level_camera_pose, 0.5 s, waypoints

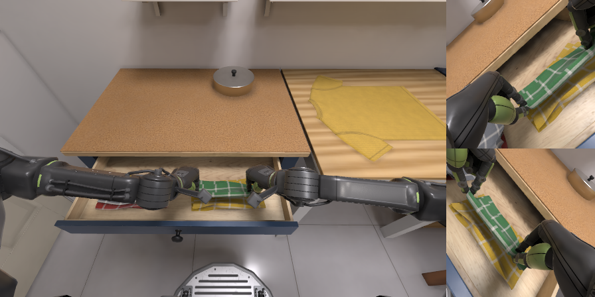R 92 545 275, -8 100 -4, -43 0 90, 0, tips 14 41 126, 17 56 127, 7 45 62, -10 43 56, -22 42 51. L -90 548 277, 9 100 -1, -21 0 -98, 0, tips 14 -39 125, 17 -54 126, 7 -45 63, -10 -43 56, -22 -42 51. Base. Head 0 50. Camera 1307, 0 77 64, 100 0 0
R523636319492600496457500590000t500500500i500500500m500500500r500500500l500500500 L478637319509600499479500402000t500500500i500500500m500500500r500500500l500500500 B500500500 E500500

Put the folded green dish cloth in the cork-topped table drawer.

R523642314493600496455500589000t502518494i502483494 L478642316509600499479500402000t502485495i502515494m500500501r499500500
